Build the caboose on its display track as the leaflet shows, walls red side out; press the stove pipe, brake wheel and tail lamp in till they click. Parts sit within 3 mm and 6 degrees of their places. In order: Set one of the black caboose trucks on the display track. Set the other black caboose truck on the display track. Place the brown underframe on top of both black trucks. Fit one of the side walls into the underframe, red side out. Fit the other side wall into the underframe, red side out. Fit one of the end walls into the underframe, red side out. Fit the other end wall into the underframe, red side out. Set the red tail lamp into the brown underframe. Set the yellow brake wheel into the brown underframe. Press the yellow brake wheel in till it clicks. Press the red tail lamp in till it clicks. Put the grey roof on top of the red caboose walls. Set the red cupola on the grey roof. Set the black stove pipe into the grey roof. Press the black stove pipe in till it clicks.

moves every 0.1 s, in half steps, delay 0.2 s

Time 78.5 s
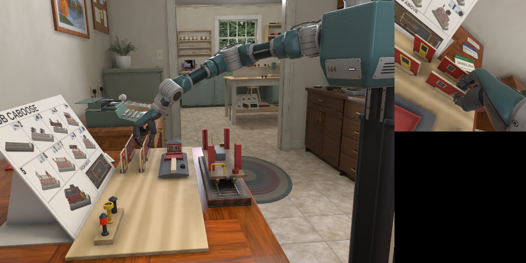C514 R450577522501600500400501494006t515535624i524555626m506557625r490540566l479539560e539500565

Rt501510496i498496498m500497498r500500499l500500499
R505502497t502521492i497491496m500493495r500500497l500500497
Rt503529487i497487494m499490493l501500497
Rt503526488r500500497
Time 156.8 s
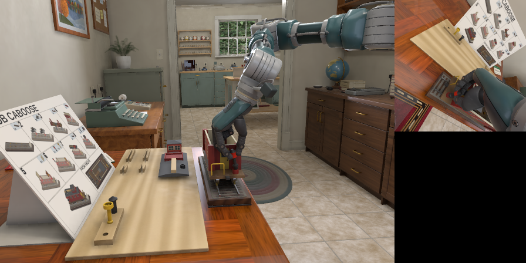C514 R522560433517597516402518495007t515535624i524558625m506556626r490543556l478542551e559487504

R500502497
R500502497500500503500
R506502500499500510500
R513502500500500518500e511494512
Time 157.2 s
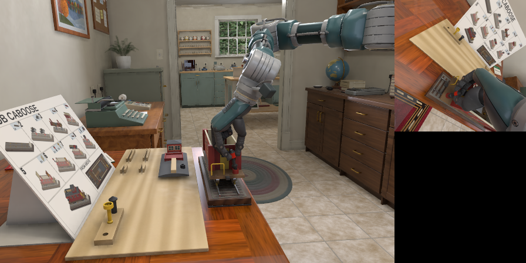C514 R522560433517597516402518495007t515535624i524558625m506556626r490543556l478542551e559487504

R520502501500500528500
R521502500500500531500
R517502499498500521500
hold
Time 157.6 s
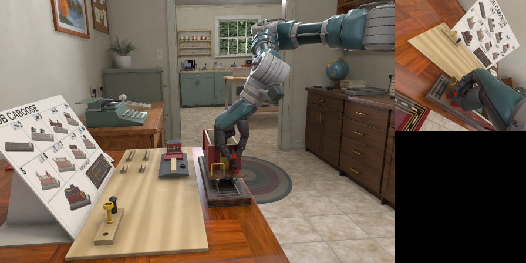C514 R523560434506599516400507495007t515535624i524558625m506556626r490543556l478542551e560487505

hold
hold
hold
R501504498501500498500
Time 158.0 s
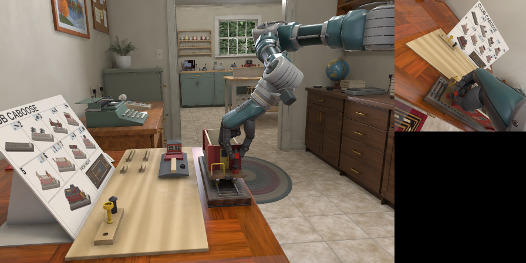C514 R524560434496599515400497495007t515535624i524558625m506556626r490543556l478542551e561489506

R501508498
R501508498503500500500t500514495m500493497
hold
R501502498
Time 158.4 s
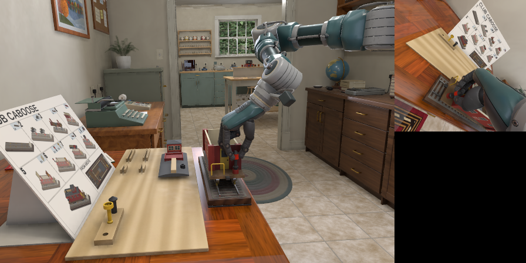C514 R524561434497599516400498495007t515535624i524558625m506556626r490543556l478542551e561489506

hold
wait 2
Rt500511497i499494498m500495498
Rt500504499i500498499m500498499
Rt500499500i500501500m500501500
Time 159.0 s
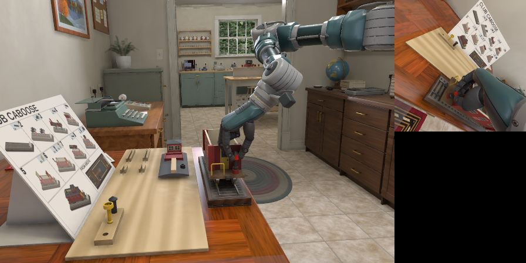C514 R524561434497599516400498495007t515535624i524557625m506556626r490543556l478542551e560489505

Rt500499500i500502500m500501500
Rt500498500i499502500m500502500
Rt500498500i500502500m500502500
Rt500495500i500506500m500507500r500499501l500499501
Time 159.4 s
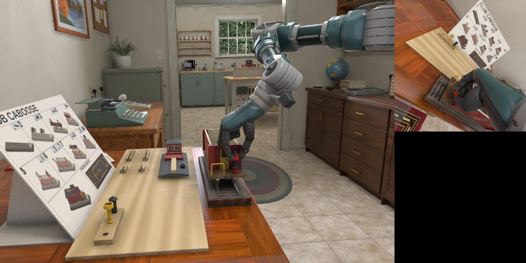C514 R524561434497599516400498495011t515533624i524559626m506558626r490543556l478542551e560489505

Rt500494500i500507500m500508499r500500503l500500503
Rt500496500r500499504l500499503
Rr500497505l501497504
R501496498t500498500i500503500m500503500r500498506l501498505
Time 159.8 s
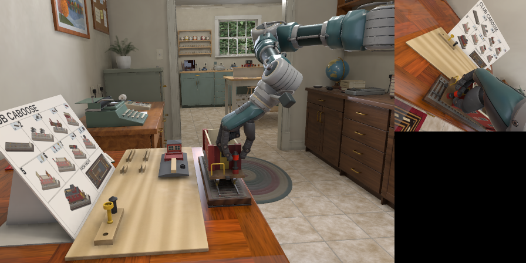C514 R524561434497599516400498495021t515528624i524565625m506564626r490543557l478541552e560489505

R503480500t500495500i500505500m500506500r500500504l500500503
R500458497498500499500m500505500r500501503l500501503
R491432492r500500502
R470432483497496500500
